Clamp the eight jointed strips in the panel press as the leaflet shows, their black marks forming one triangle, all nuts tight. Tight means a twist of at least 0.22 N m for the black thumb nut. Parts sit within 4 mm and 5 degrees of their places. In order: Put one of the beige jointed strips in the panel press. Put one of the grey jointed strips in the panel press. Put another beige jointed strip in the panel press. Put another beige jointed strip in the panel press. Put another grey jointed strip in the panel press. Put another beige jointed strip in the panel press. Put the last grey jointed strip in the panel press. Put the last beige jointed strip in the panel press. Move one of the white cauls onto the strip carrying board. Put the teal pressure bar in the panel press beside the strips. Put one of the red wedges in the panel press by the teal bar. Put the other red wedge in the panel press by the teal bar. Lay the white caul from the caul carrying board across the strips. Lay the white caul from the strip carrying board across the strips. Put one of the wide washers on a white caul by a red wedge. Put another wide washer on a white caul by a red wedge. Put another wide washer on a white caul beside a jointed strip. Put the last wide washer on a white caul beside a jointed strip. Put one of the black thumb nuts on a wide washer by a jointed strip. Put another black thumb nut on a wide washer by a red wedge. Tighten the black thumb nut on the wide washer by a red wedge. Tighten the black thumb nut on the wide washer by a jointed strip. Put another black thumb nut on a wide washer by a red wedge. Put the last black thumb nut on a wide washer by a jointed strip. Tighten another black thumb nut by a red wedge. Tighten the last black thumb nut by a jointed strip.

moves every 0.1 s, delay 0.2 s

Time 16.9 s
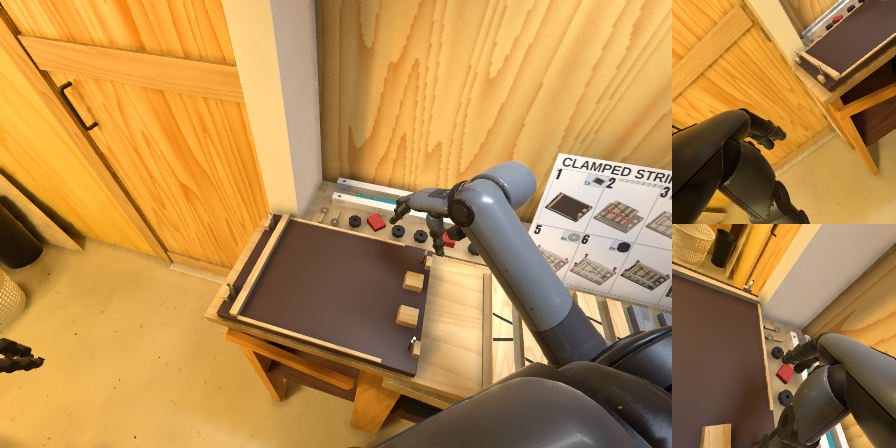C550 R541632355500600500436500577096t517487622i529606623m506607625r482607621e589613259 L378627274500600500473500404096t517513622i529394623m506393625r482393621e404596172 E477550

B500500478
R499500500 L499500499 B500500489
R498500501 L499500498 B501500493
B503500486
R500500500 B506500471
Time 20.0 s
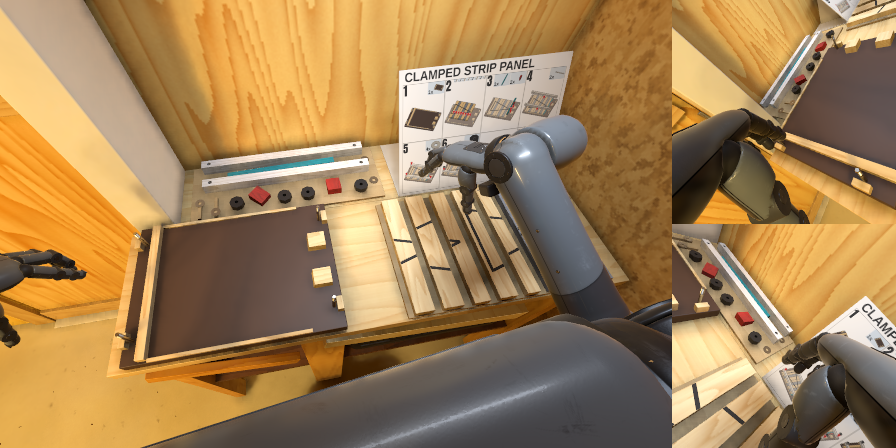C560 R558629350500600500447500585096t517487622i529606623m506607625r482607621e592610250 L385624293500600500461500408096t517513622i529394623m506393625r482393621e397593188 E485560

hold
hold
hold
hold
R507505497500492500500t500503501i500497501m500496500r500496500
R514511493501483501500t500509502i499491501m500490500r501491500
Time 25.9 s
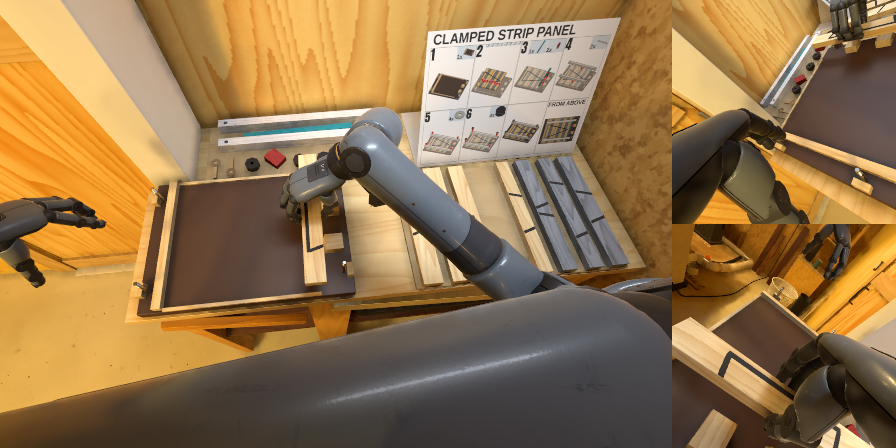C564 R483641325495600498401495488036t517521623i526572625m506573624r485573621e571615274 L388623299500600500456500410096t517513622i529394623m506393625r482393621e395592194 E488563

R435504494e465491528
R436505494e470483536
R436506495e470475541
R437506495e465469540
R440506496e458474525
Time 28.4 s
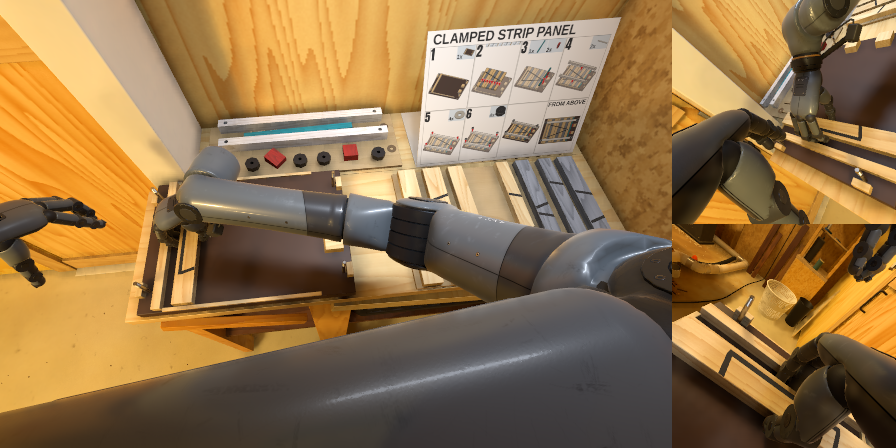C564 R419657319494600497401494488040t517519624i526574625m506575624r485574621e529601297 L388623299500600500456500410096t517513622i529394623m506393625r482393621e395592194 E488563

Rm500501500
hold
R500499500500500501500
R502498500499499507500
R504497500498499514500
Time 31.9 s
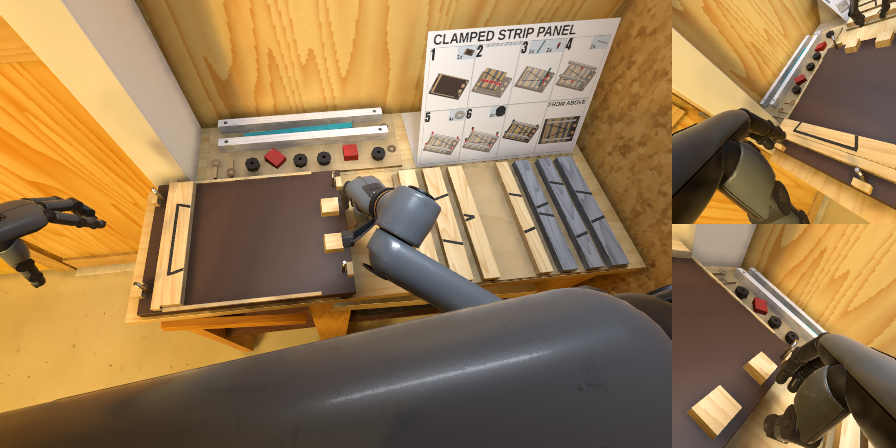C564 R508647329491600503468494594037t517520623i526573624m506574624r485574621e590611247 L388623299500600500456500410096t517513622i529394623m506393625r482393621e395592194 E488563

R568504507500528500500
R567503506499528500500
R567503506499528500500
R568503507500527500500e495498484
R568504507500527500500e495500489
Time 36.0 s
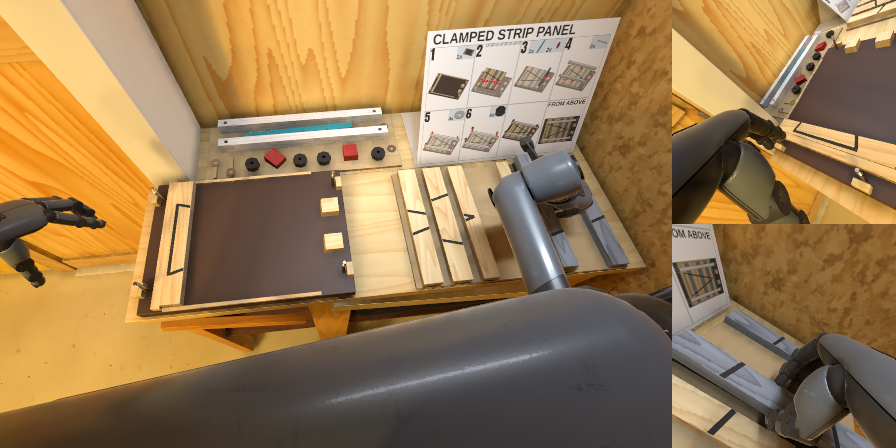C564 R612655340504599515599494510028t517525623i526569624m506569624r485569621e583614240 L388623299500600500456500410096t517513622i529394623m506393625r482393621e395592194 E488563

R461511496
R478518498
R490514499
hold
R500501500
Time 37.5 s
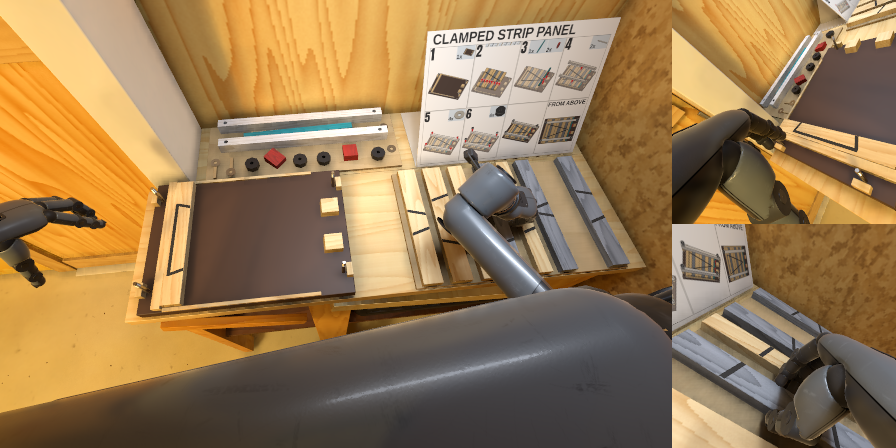C564 R591660338504599515599494510028t517525623i526569624m506569624r485569621e591609242 L388623299500600500456500410096t517513622i529394623m506393625r482393621e395592194 E488563

Re527476517
Re519482512
Rt500515496r500498500
hold
hold
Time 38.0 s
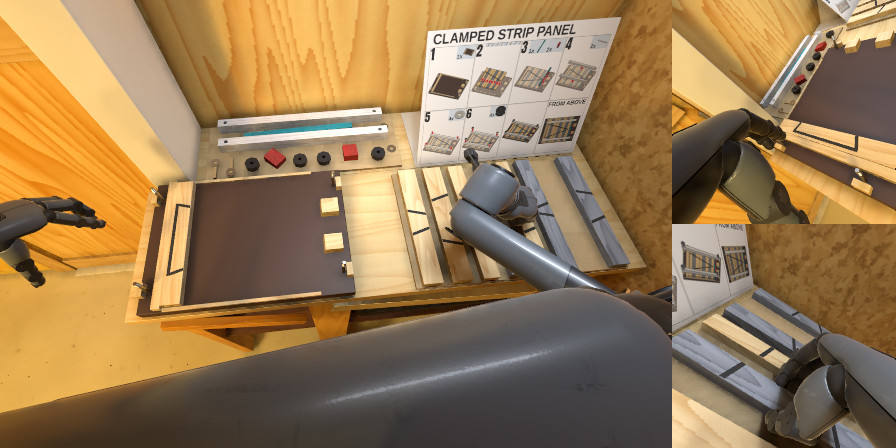C564 R591660338504599515599494511028t517525623i526569624m506569624r485569621e606598250 L388623299500600500456500410096t517513622i529394623m506393625r482393621e395592194 E488563

R500499500
hold
R500502500
R500506499t501512497i500493499
R500505499t500505499i500497500m500499500r500499500
R500502500t500499500i500501500m500501500r500501500
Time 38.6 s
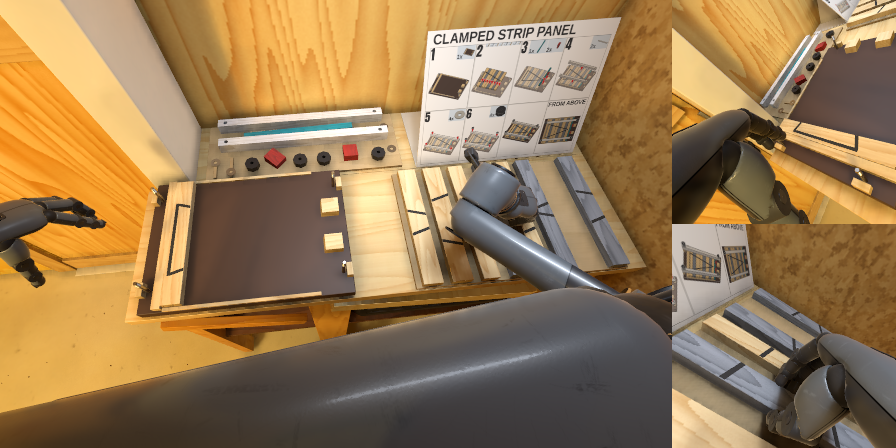C564 R591661338504599515599495511028t516526623i526569624m506570624r485569621e606598250 L388623299500600500456500410096t517513622i529394623m506393625r482393621e395592194 E488563

Rt500499500
R500501500500500500500t500499500i500502500m500502500r500502500
Rt500498500i500502500m500503500r500503500
R500500500t500497500i500503500m500503500r500503500
Ri500502500
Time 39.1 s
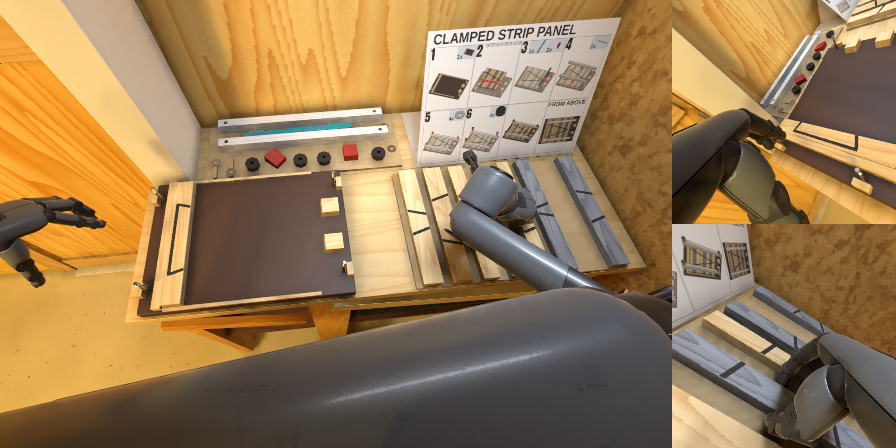C564 R591662338504599515599495511031t516523623i526571624m506571624r485571622e606598250 L388623299500600500456500410096t517513622i529394623m506393625r482393621e395592194 E488563

Ri500500499m500501500r500501500
Ri500499500r500501500
R500499500
R500486500500498500500
R500471500500495499500t500499500r500501500e511487497
R501475499500484498500i500501500e520476492
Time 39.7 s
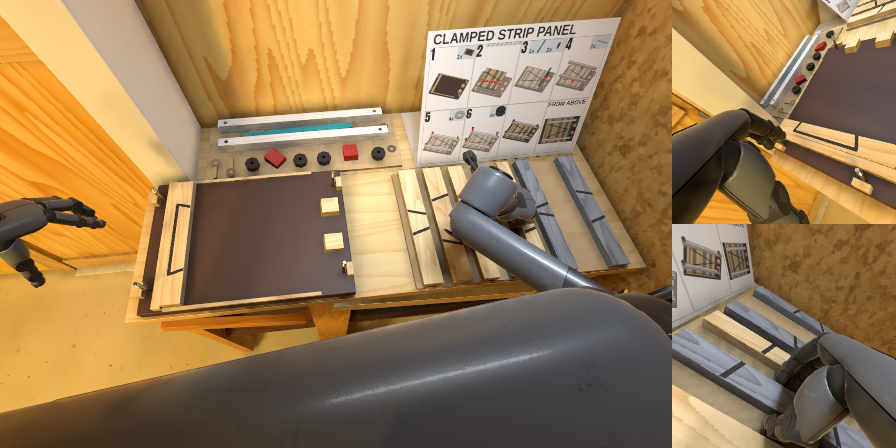C564 R591662338504599515599495511036t516521623i526572624m506574624r485574622e606598250 L388623299500600500456500410096t517513622i529394623m506393625r482393621e395592194 E488563

R501489499500470498500e526465485
R501497499500463498500t501499500r500500499e527457483
R501498499501461498500i500501500
R501499499500460498500
R500499499500460497500e517451494
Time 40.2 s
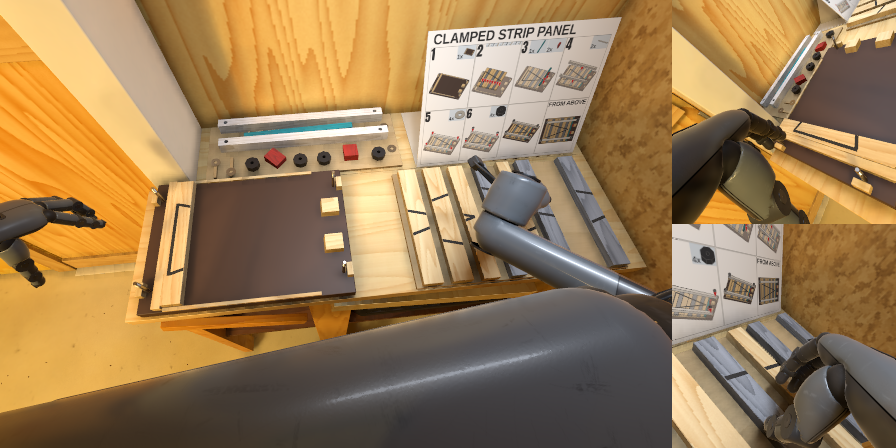C564 R591653337501599516588492548037t516520623i526573625m506574624r485575621e616584245 L388623299500600500456500410096t517513622i529394623m506393625r482393621e395592194 E488563

R500499499501460497500
R501500499500460498500
R501500499500461498500
R501499499500461498500
R502499499500461498500
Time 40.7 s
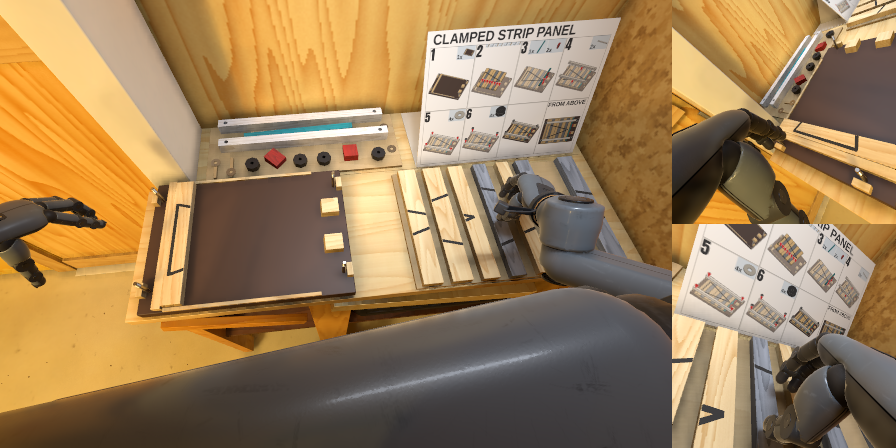C564 R591652337494599514532488594038t517519623i526574625m506574624r485575621e624560241 L388623299500600500456500410096t517513622i529394623m506393625r482393621e395592194 E488563

R502499500500460498500
R502500500500460497500
R502499500500461497500e500505514
R502499500500461498500
R502499500499461498500
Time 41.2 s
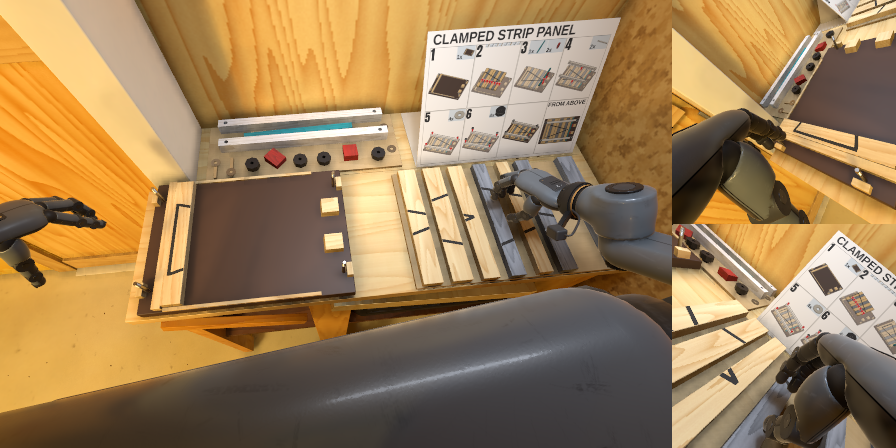C564 R591652337491599509459488590038t517519623i526574625m506574624r485575621e625555244 L388623299500600500456500410096t517513622i529394623m506393625r482393621e395592194 E488563

R502499500499461497500
R502498501500461497500
R501498501500461497500
R501499501499462497500
R501504500499469498500
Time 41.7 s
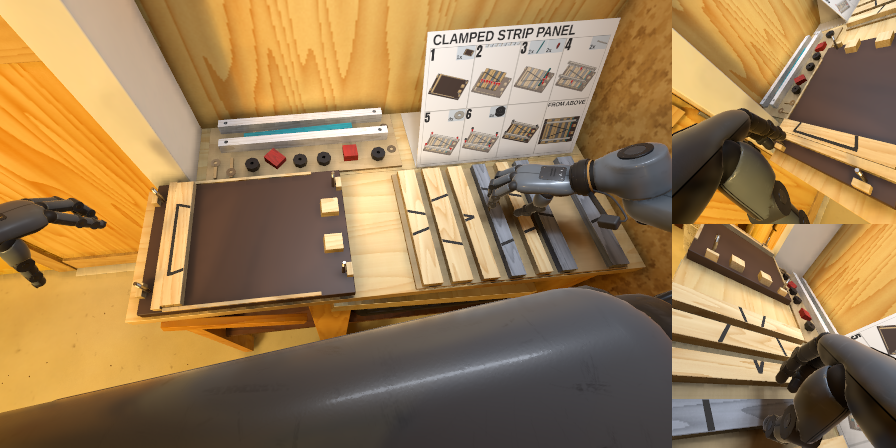C564 R591652336491600503411491546038t517519623i526574625m506574624r485575621e624559257 L388623299500600500456500410096t517513622i529394623m506393625r482393621e395592194 E488563

R501509500499478499500
R500508500499487499500
hold
hold
R500508499
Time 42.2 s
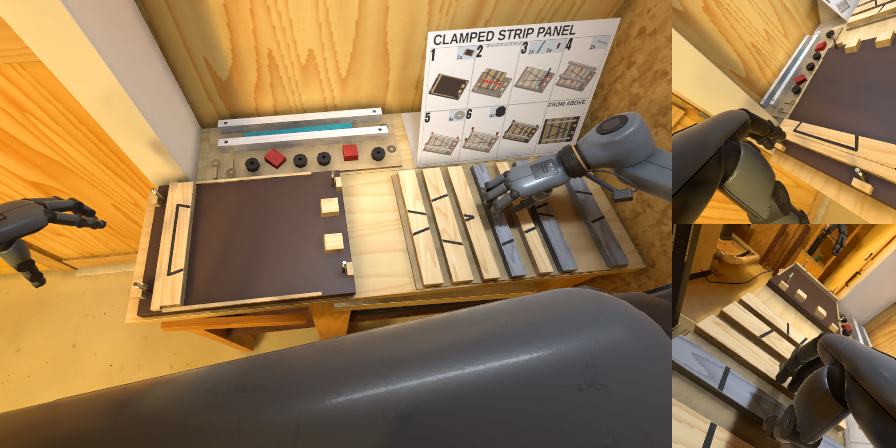C564 R592654336494600499401494490038t517519623i526574625m506574624r485575621e621565269 L388623299500600500456500410096t517513622i529394623m506393625r482393621e395592194 E488563

R500516499
R500520500
R500518500
R499511500
Rt500503500i500498500m500498500r500498500
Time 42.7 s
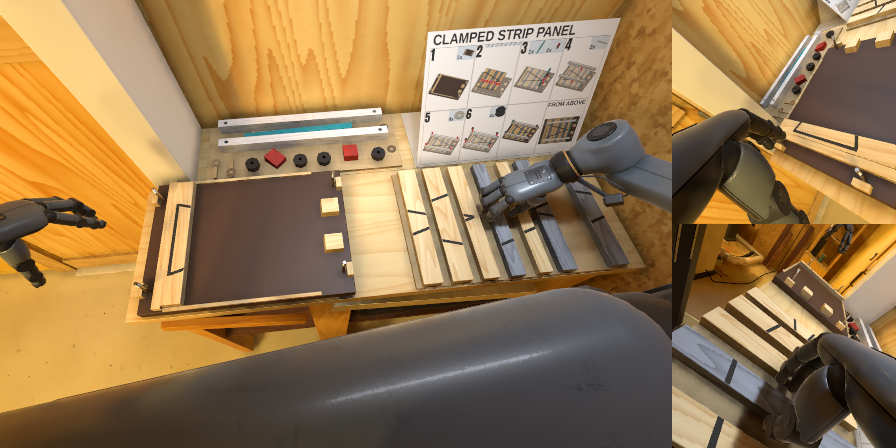C564 R592660336495600498401494489038t517519623i526574625m506574624r485575621e619569270 L388623299500600500456500410096t517513622i529394623m506393625r482393621e395592194 E488563

R500500499t500505500i500496500m500496500r500496500
Ri500496500m500496500r500496500
Rt500504500i500496500m500496500r500496500
Rt500504500i500495500m500498500r500496500
Rt500501500i500499500m500499500r501494500
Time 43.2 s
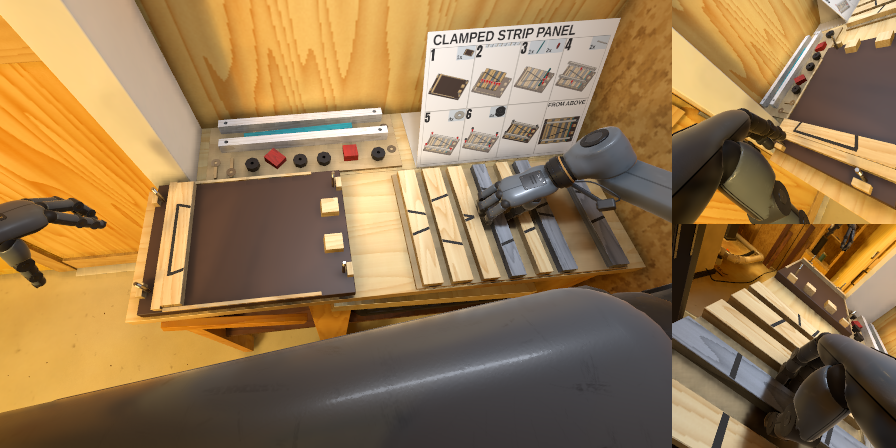C564 R591663336495600498401494489032t517523623i526571625m506571624r485572621e619571270 L388623299500600500456500410096t517513622i529394623m506393625r482393621e395592194 E488563

Rt500507498i500497499m500499499
Rt501514497i500494498m500497499r500499500
R500498500t501517496i499493498m500496499r500498499
R498484500i499492498m500496499
R493469500m500495499
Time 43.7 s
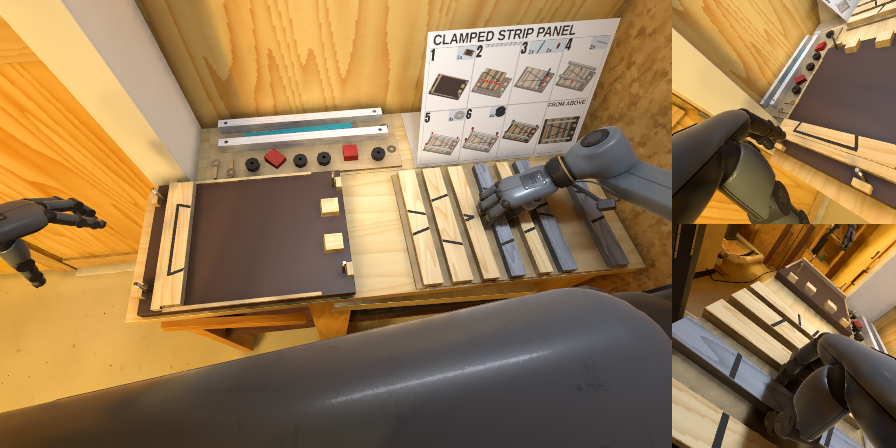C564 R591663336495600498401495489029t517524623i526569624m506569624r486568621e619571270 L388623299500600500456500410096t517513622i529394623m506393625r482393621e395592194 E488563

R474465498
R454470495r500498500
R441478494m500496499
R436485495
R435488495
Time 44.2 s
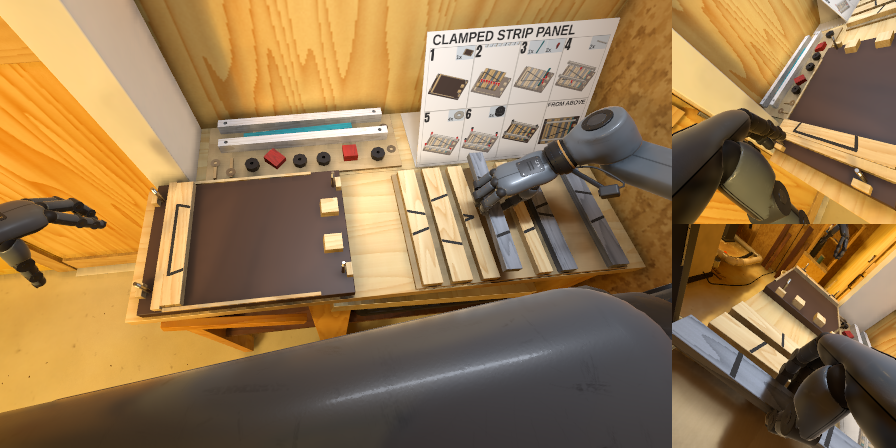C564 R584651335495600498401495489027t517525623i526569624m506569624r486568621e621561268 L388623299500600500456500410096t517513622i529394623m506393625r482393621e395592194 E488563

R435490494
R435491494
R434493494
R433496494e485525522
R433498494
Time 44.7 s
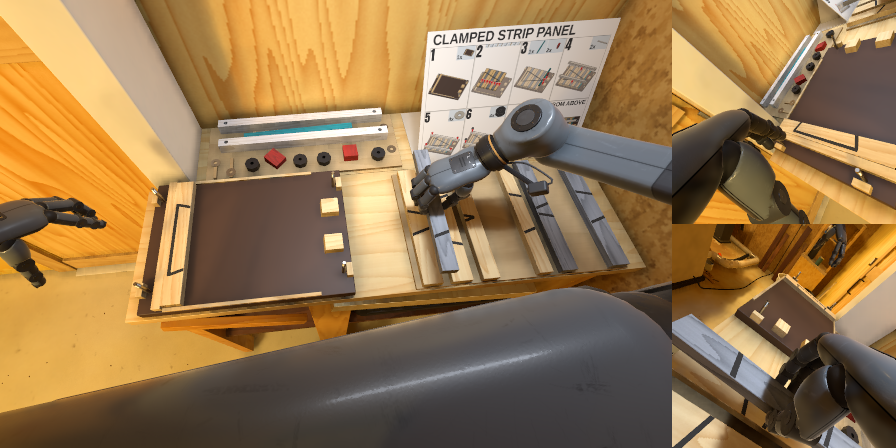C564 R545643331495600498401495489027t517525623i526569624m506569624r486568621e619563275 L388623299500600500456500410096t517513622i529394623m506393625r482393621e395592194 E488563

R434498495
R434498494
R434499494
R434499494
R434500494
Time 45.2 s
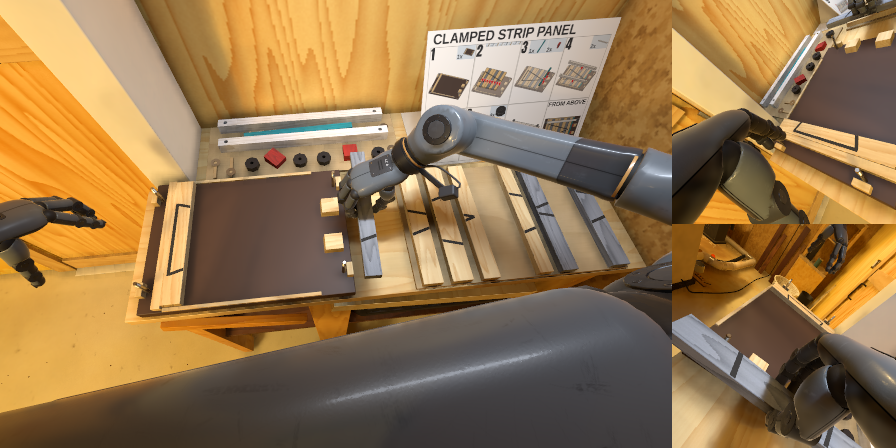C564 R509641328495600498401495489027t517525623i526569624m506569624r486568621e607576290 L388623299500600500456500410096t517513622i529394623m506393625r482393621e395592194 E488563

R434501494
R434502494
R435503494
R435504494
R435505494r500497499
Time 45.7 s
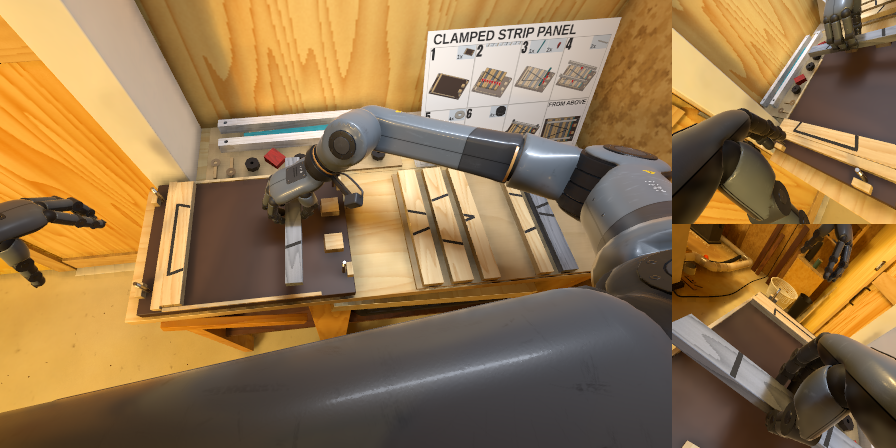C564 R473642325495600498401495489027t517525623i526569624m506569624r486568621e582586306 L388623299500600500456500410096t517513622i529394623m506393625r482393621e395592194 E488563

R435506494
R438507494
R454513496
R472518498
R489513499
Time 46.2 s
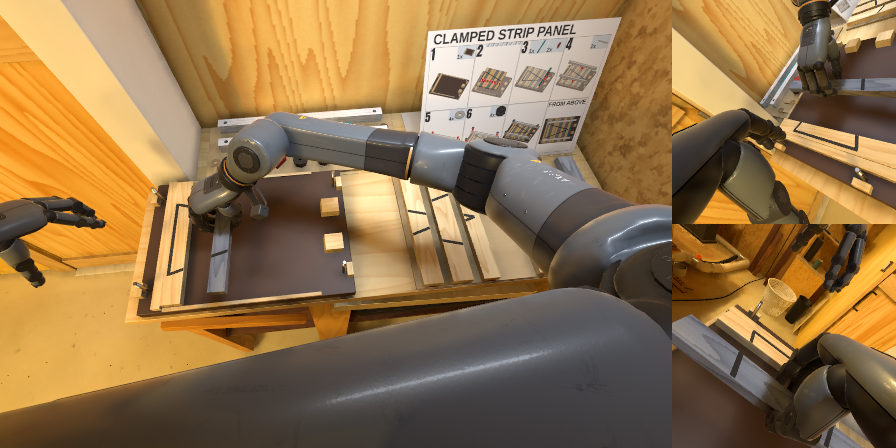C564 R438645321495600498401495488027t517525623i526569624m506569624r486568621e549590312 L388623299500600500456500410096t517513622i529394623m506393625r482393621e395592194 E488563

R499505500
hold
hold
R500500501
hold
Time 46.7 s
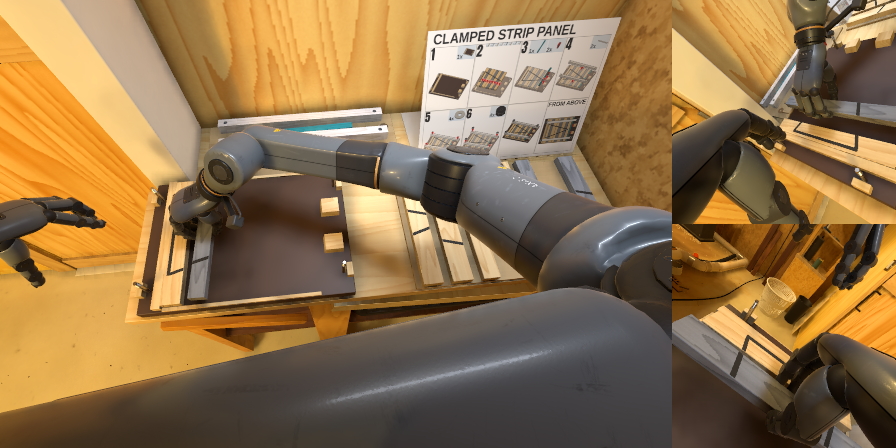C564 R430650320495600498401494489027t517525623i526569624m506569624r486568621e541591310 L388623299500600500456500410096t517513622i529394623m506393625r482393621e395592194 E488563

R500503500501499500500
R500510500501497499500
R500515500501497499500
R500515500
R500511500500499500500t500508498i500496499m500498499r500499500
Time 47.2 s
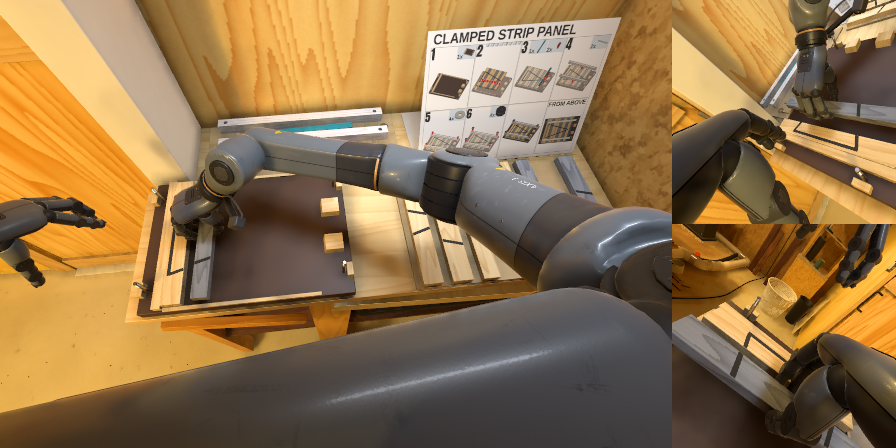C564 R430652321495600499401495487027t517525623i526569624m506569624r486568621e540592310 L388623299500600500456500410096t517513622i529394623m506393625r482393621e395592194 E488563

Rt501500500i500499500m500499500r500499500
Rt500499500i500501500m500501500r500501500
Rt500499500i500502500m500502500r500502500
Rt500499500i500503500m500503500r500503500
Rt500498500i500503500m500503500r500503500
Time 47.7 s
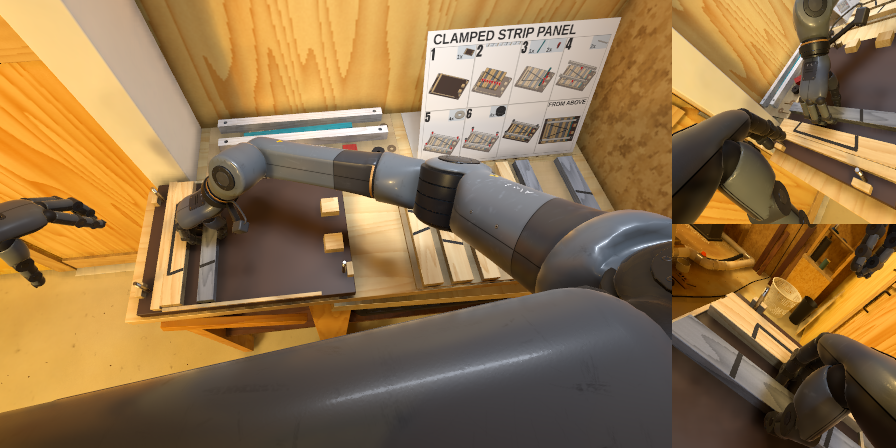C564 R430657321495600499401495485030t517523624i526570624m506569624r485569621e539593308 L388623299500600500456500410096t517513622i529394623m506393625r482393621e395592194 E488563

hold
Rt500498500i500501500m500502500r500502500
R501499500499500504500r500502500
R503498500498500512500
R505497500498500519500
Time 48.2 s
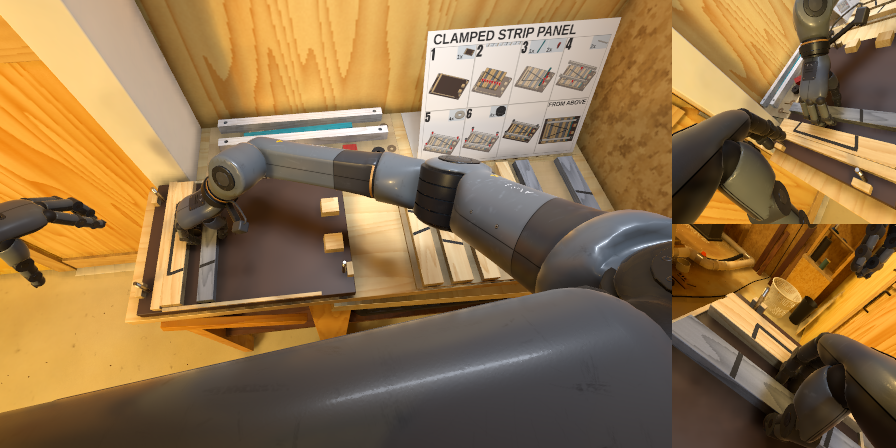C564 R430657321495600499401495485036t517521624i526573624m506573624r485572621e539593308 L388623299500600500456500410096t517513622i529394623m506393625r482393621e395592194 E488563

R506495500498500523500
R500496500498500519500
R488499499499501510500
R479500498500501504500
R480500498t499500500
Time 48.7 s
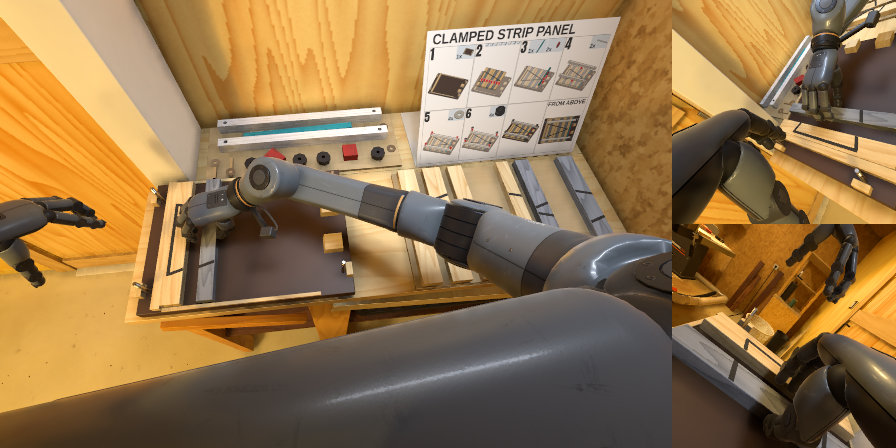C564 R429654321464593495408463486037t517520624i526573624m506574625r485573621e547604298 L388622299500600500456500410096t517513622i529394623m506393625r482393621e394592194 E488563

R487500499
hold
hold
hold
hold
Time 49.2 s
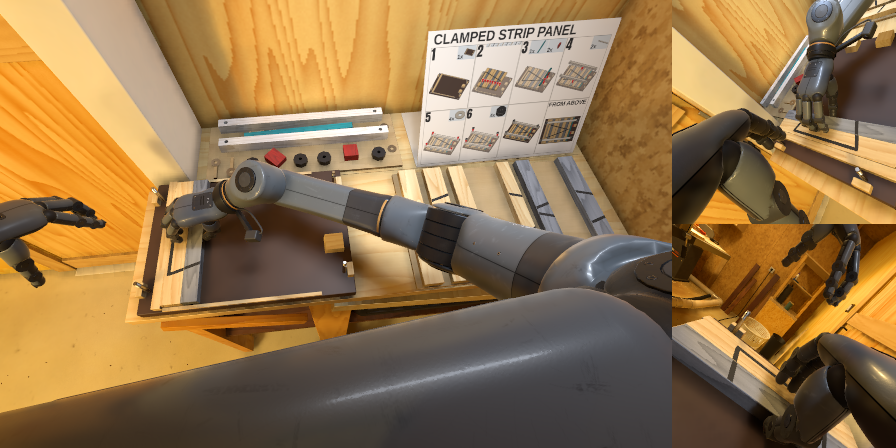C564 R422654320462592496409462486038t516519624i526573624m506574625r485573621e542605296 L388623299500600500456500410096t517513622i529394623m506393625r482393621e395592194 E488563

Re500497503
Re502492511
R500499501t501501500e503488516
Re502487516
Re502486515
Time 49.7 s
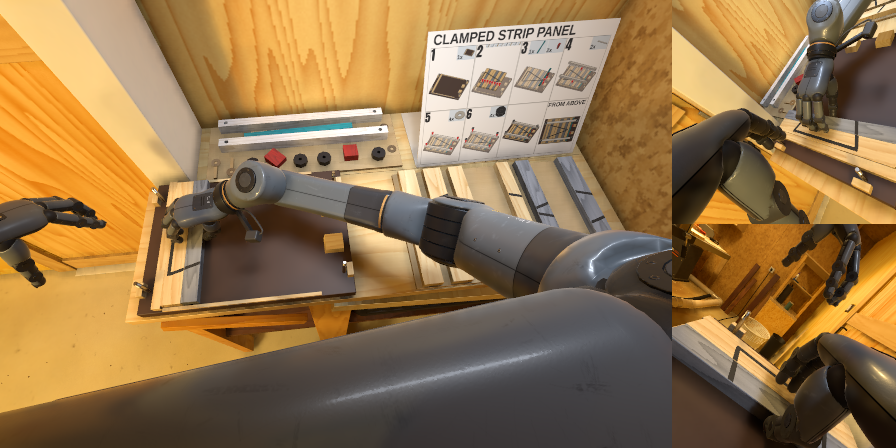C564 R423655320462592496409462486038t516519624i526573624m506574625r485573621e542603299 L388623299500600500456500410096t517513622i529394623m506393625r482393621e395592194 E488563

Re501489512
hold
hold
hold
R498487499501499489500
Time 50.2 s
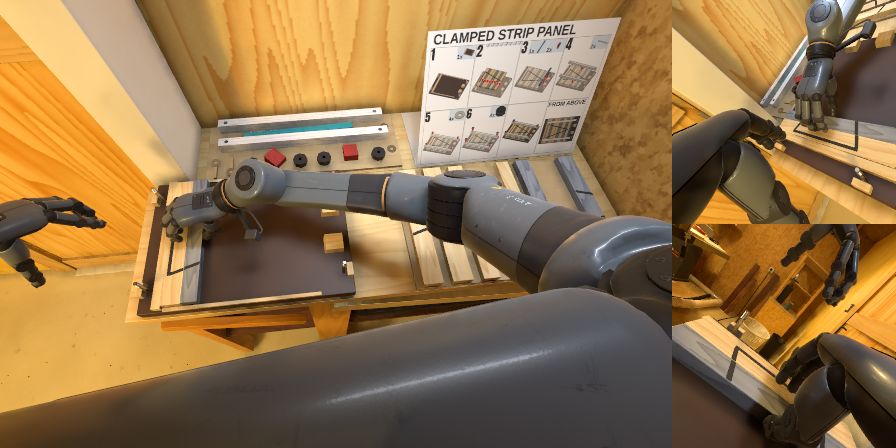C564 R422655320462592496409462486038t517519624i526573624m506574625r485573621e543597305 L388623299500600500456500410096t517513622i529394623m506393625r482393621e395592194 E488563

R498476499501500478500t500499499i500503500m500503500r500503500
R504475502501507477500t500495500i501506500m500506500r499506500
R511480502500514482500m500505500
R513487502500514490500
R509494497499509497500e494468508
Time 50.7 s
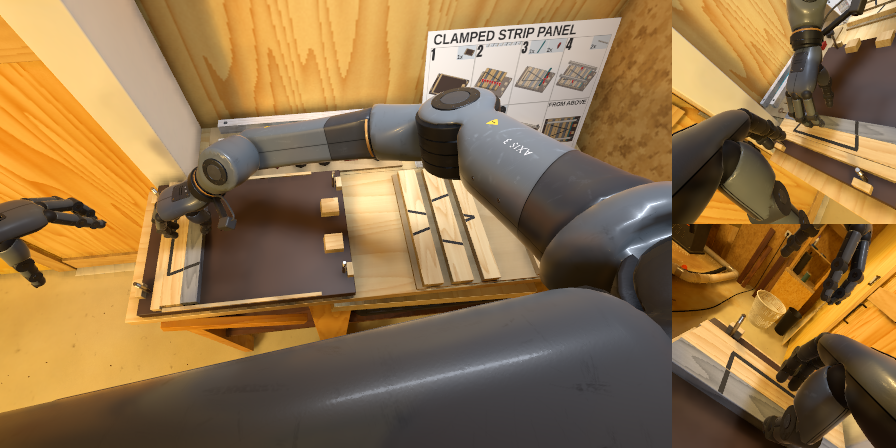C564 R424648319485599498402485489041t517519623i526576624m506576625r485576621e537576319 L388623299500600500456500410096t517513622i529394623m506393625r482393621e395592194 E488563

R503497486497504500500e480456504
R504498496498506500500e467437500
R507500510501510500500e470443494 Le500505501
R508501511501510500500e480463491
R507500502500508500500
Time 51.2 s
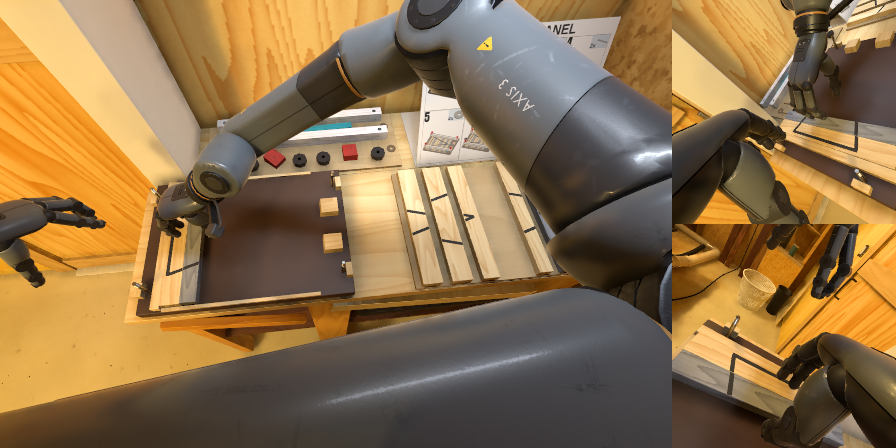C564 R429644319494600498401494509048t517515624i526579624m506579625r485579621e527547324 L388622299500600500456500410096t517513622i529394623m506393625r482393621e395591194 E488563

R509500501500507500500
R508500500500507500500
R507500500500509500500
R513500499499517500500
R523499501499528501500e476470477
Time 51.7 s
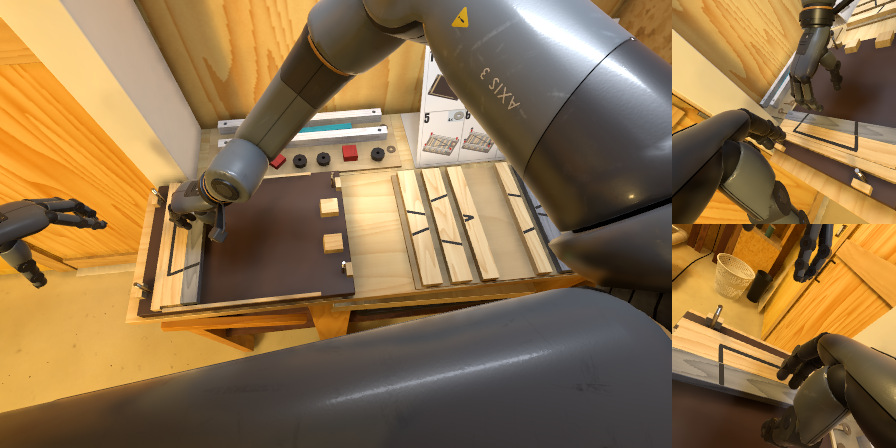C564 R433646321493600499403494523048t517515624i526579624m506579625r485579621e517533319 L388623299500600500456500410096t517513622i529394623m506393625r482393621e395592194 E488563

R531500504500535501500e484476481
R535501505500537500500e493487490
R535500504500538500500e505495502
R534501504499538500500e516506513
R535502503499537500500e526516521
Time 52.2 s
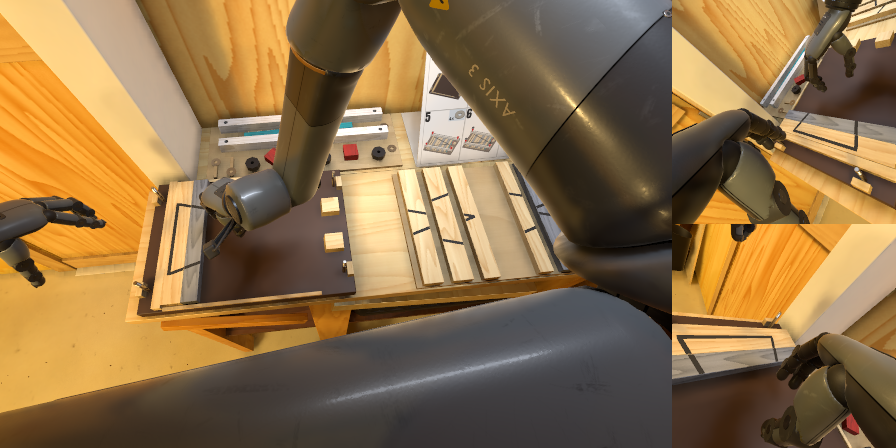C564 R448645323493600502432493573048t517515624i526579624m506579625r485579621e509520311 L388622299500600500456500410096t517513622i529394623m506393625r482393621e395592195 E488563

R537501503499537501500e534526525
R544501503499537501500e546534528
R552501504500537501500e554541526
R558501505500536501500e562546520
R562502506500534502500e569547512
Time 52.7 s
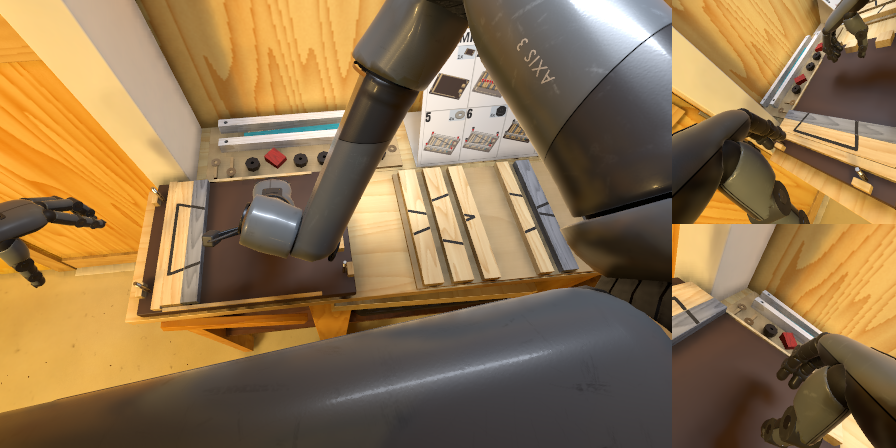C564 R470645325494600505496494600048t517515624i526579624m506579625r485579621e526529322 L389623299500600500456500410096t517513622i529394623m506393625r482393621e396592194 E488563

R564502506501533502500e572547502
R564501507501533502500e572544492
R564501507501532502500e563530486
R564501507501532502500e551511485
R563501508502530501500e552509480
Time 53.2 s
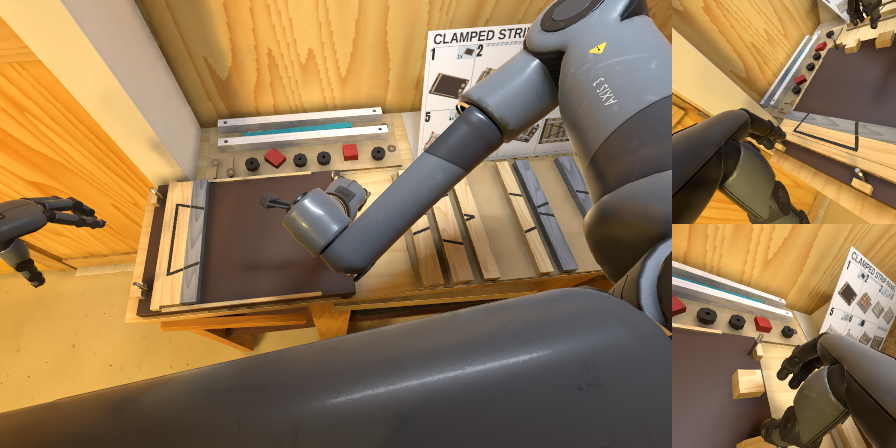C564 R500645328496600509551495586048t517515624i526579624m506579625r485579621e562552326 L388622299500600500456500410096t517513622i529394623m506393625r482393621e395592194 E488563

R563501508502529501500e559519469
R565501508502527501500e560521460
R566501507502526500500e553516457
R564503507502525500500e544512457
R561506507502524500500e536511458
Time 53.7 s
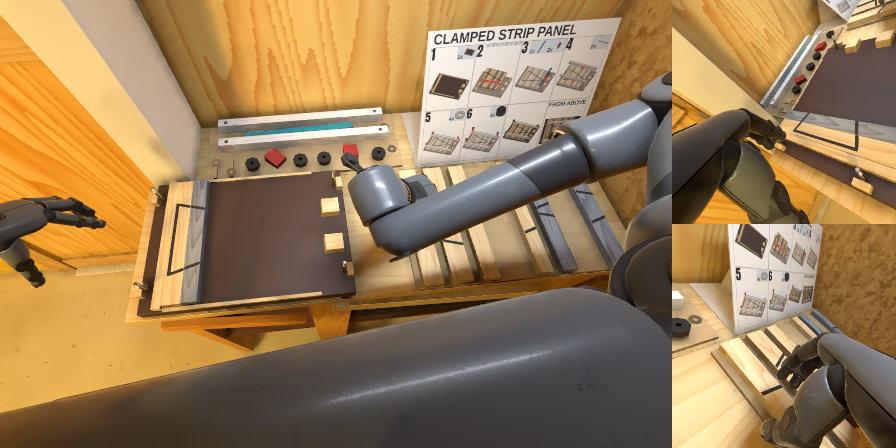C564 R538645332500599513591495542048t517515624i526579624m506579625r485579621e593561312 L388623299500600500456500410096t517513622i529394623m506393625r482393621e395592194 E488563

R544516505502517500500e521513470
R523527502501509499500e506519484
R508522502e499516494
R501509501500501500500
R499501500
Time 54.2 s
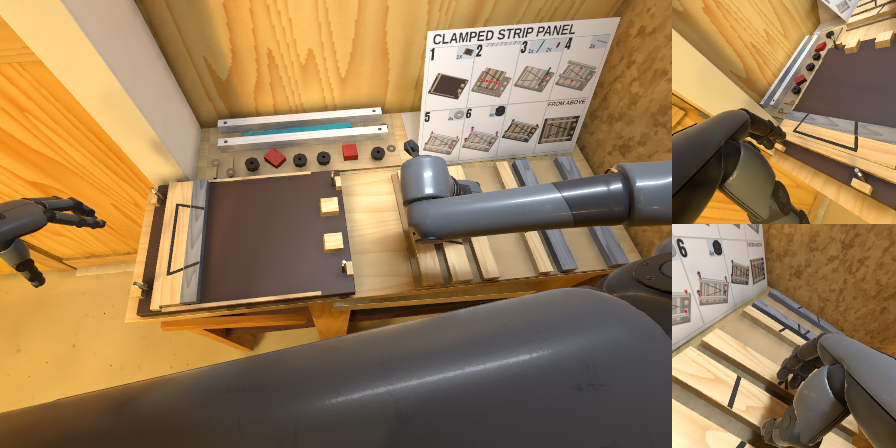C564 R561653335504599514599495511048t517515624i526579624m506579625r485579621e608568294 L388623299500600500456500410096t517513622i529394623m506393625r482393621e395592194 E488563

hold
R500500499
R500506500
R499514500
R499518499
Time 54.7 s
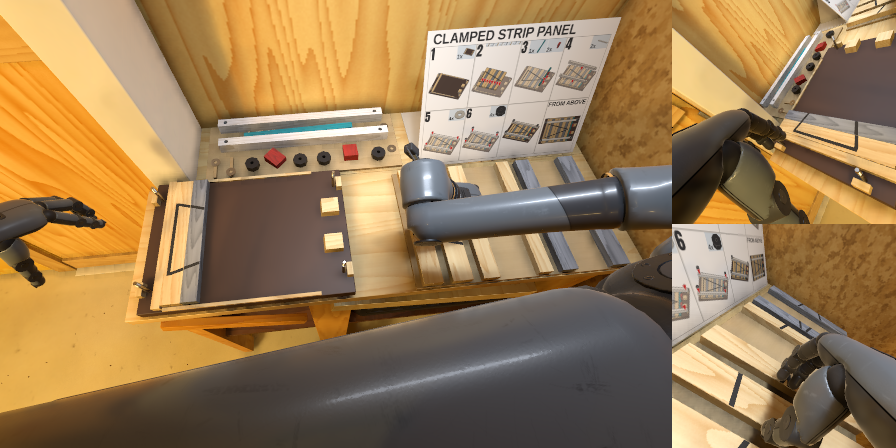C564 R561654335504599514599495511048t517515624i526579624m506579625r485579621e608570294 L388622299500600500456500410096t517513622i529394623m506393625r482393621e395592194 E488563

R499518499
R499512499
R500505499t500503500i500499500m500498500r500498500e499506497
Rt500507500i500495500m500495500r500495500
hold
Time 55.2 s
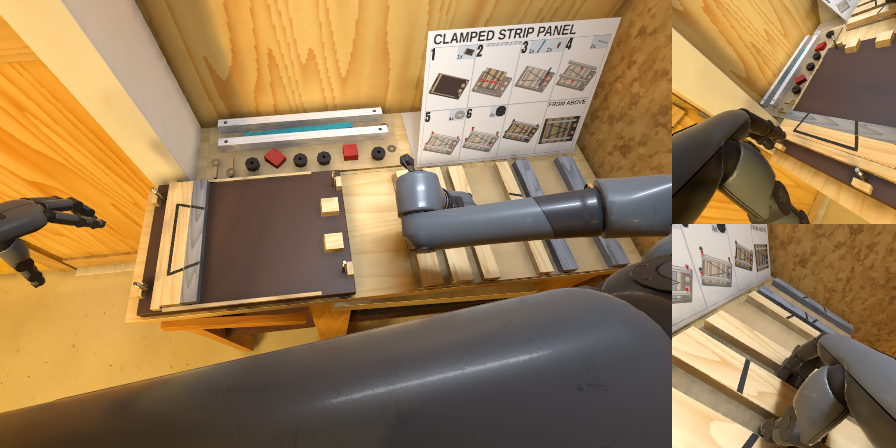C564 R561662335504599514599494511047t517515624i526579624m506579624r485579621e606574294 L388623299500600500456500410096t517513622i529394623m506393625r482393621e395592194 E488563

Rr500495500
R500503499500500501500t500501499i500499500m500501500r500499500
Rt500507499i500497500m500499500r500499500
Rt501514497i500494499m500498499r500498499
R500502499500500501500t501517497i499492499m500496500r500497499
R500501499i499492499
R501488500i499491499
R501470500m500496499
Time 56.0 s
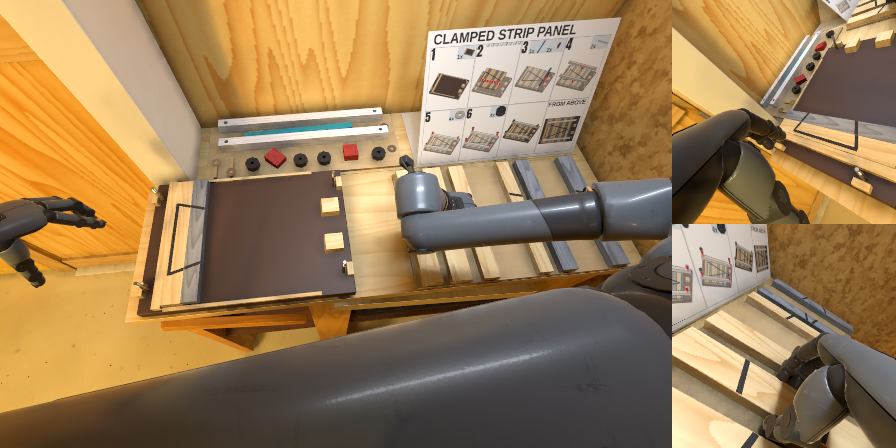C564 R561662335505599515599494511040t517520623i526576625m506576624r485576621e606576293 L388623299500600500456500410096t517513622i529394623m506393625r482393621e395592194 E488563

R498451500500499501500
R495441499500497500500e512468500
R481447498500486500500
R464462496500473500500
R453479495500465499500
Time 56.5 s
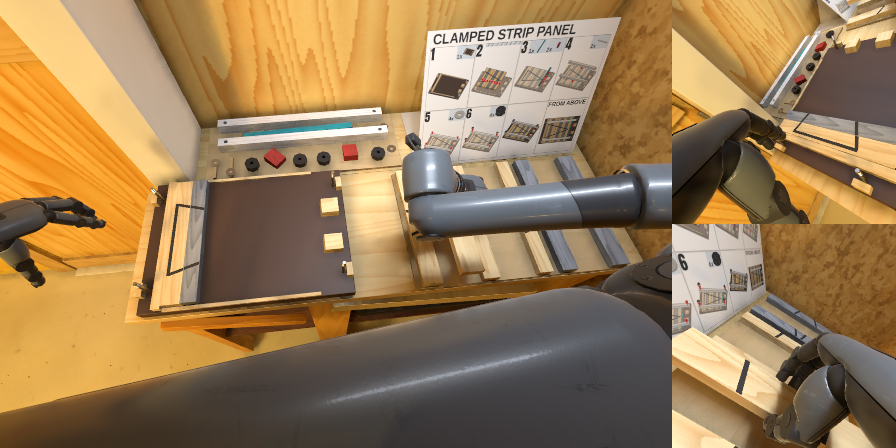C564 R560643334503599515599495513040t517520623i526576625m506576624r485576621e610566292 L388623299500600500456500410096t517513622i529394623m506393625r482393621e395592194 E488563

R450492495500462499500
R449499495500462500500e490505512
R449500494500462501500e490502512
R449500494500461501500e490501511
R448500494500461501500e490501511
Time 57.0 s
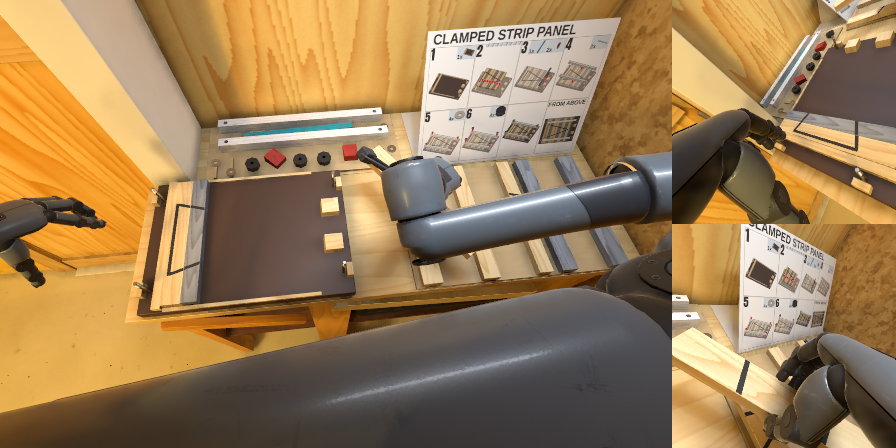C564 R536633332495599514573494569040t517520623i526576625m506576624r485576621e607565297 L388623299500600500456500410096t517513622i529394623m506393625r482393621e395592194 E488563

R449500495500461500500e490498512
R449500495500461500500e489496513
R449499495499461501500
R449499496499462501500
R448499496500462501500
